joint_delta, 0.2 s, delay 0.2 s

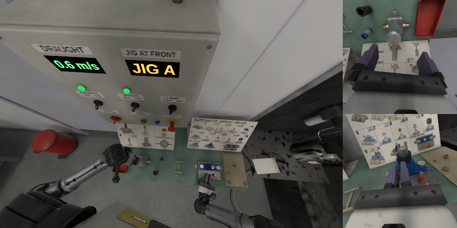R joints 15 33 -108 78 -74 -97 -42, 260 -223 86, 100 -3 -1, -3 -100 0, 8. L joints -25 40 -18 141 25 -99 41, 196 264 245, 0 0 -100, 0 100 0, 94. Torso joints 517. Base. Camera 218 20 939, 41 14 -90, 32 -95 0

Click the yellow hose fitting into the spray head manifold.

R498493500482497505512493 L500500500500500501500500
